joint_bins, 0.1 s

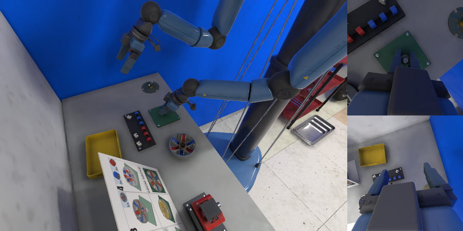R joints 5 8 114 0 -84 0, 591 -260 265, 61 -5 -79, -9 -100 0, 94. L joints -43 9 71 1 -45 -2, 468 -145 35, 42 -40 -81, -69 -72 0, 23. Torso joints 845. Base. Camera 681 405 681, -29 -58 -76, -90 43 1

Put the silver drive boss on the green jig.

128 128 128 128 128 128 255 128 129 128 126 127 129 108 128 128 128 128
